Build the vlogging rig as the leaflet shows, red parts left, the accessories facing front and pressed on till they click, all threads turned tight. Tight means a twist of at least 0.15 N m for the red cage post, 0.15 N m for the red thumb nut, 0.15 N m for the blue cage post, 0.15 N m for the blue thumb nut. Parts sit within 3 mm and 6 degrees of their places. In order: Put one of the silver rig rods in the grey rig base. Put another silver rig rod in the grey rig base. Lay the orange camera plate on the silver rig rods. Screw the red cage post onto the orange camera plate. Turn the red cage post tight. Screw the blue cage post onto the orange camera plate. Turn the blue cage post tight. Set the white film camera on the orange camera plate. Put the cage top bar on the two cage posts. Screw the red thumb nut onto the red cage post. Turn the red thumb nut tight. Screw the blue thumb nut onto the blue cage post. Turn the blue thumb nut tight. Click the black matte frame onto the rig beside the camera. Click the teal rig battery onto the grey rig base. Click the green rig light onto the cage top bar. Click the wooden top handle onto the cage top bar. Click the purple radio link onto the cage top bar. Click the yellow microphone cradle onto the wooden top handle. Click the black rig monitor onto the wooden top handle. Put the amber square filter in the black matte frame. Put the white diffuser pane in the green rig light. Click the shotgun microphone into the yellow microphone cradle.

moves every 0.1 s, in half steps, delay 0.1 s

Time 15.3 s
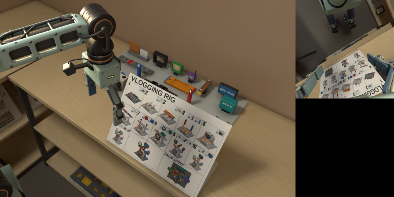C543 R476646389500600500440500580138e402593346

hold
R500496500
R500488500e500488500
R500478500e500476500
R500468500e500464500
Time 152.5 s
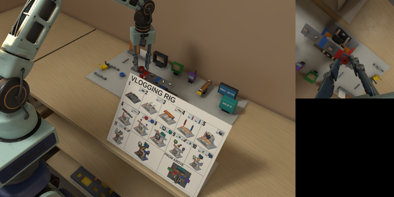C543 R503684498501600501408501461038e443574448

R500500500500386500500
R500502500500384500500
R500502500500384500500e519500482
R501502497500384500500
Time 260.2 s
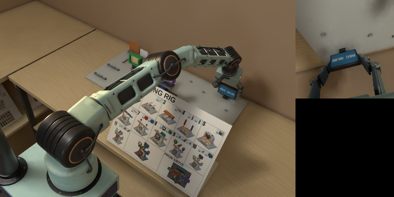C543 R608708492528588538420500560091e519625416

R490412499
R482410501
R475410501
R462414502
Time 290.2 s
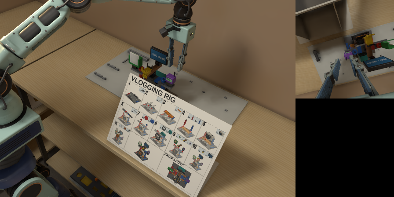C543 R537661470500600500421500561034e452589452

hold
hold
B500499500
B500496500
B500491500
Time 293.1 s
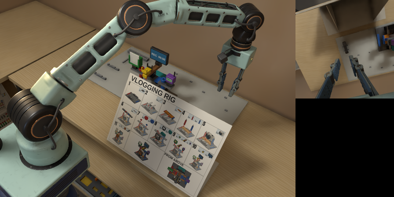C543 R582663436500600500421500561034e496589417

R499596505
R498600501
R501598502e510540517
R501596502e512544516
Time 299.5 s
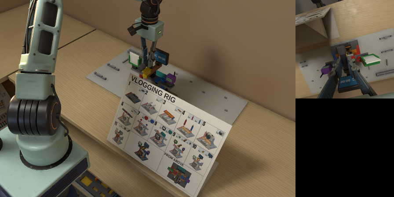C543 R509667480501600500420500560018e442568430

R500512500
R500514500
R500518500
R500516500
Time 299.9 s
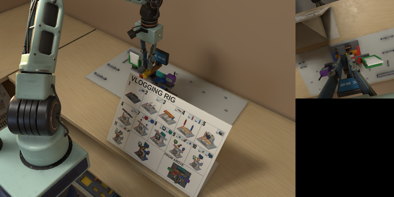C543 R509670480500600500420500560018e442569431

R500514500
R500512500
R500514500
R500516500
hold
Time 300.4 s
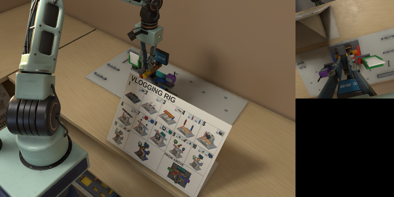C543 R509671480500600501420500560018e443569432

hold
R499508498
R499500498
R499498498
R499496498
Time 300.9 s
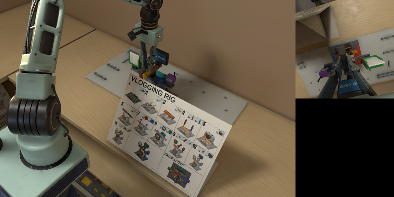C543 R509671480500600500420500560018e443569431

hold
hold
R499498498
R499500498500500500511
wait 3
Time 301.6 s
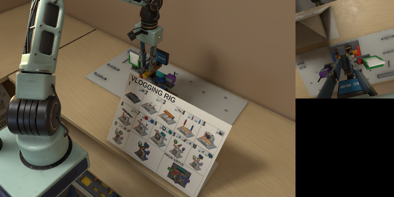C543 R509671480500600500420500560029e443569431

R501496502
R500474500
R500450500
R500440500
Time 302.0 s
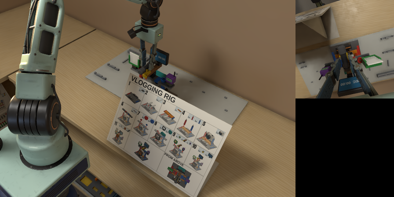C543 R509667480500600500420500560029e443568431

R500442500500500500540
R499446498500500500540e493488488
R499444498500500500540
R497446499500500500540
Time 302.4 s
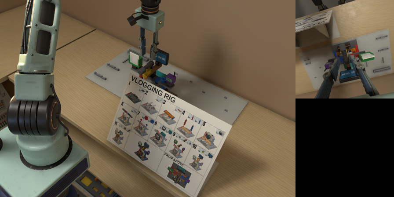C543 R509654479501600501420500560045e441564427

R500446500500500500540
R499448498498500501534
R497452495
R493472492
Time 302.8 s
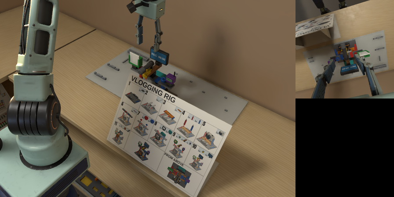C543 R508642479501600500420500560070e441562423

R491490489
hold
R499502498
hold
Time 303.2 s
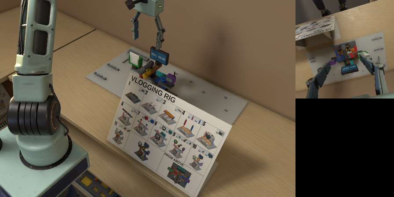C543 R507640477501600500420500560100e440560421

hold
hold
hold
hold
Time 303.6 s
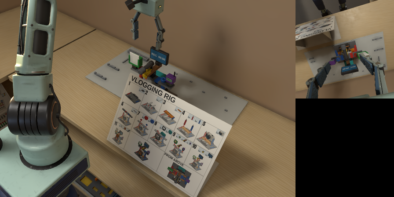C543 R507640477500600500420500560100e440560421

hold
hold
hold
hold
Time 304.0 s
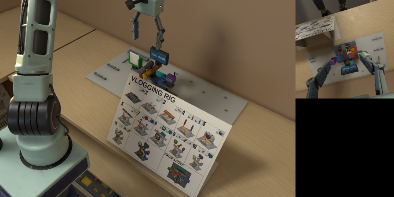C543 R507640477500600500420500560100e440560421

done
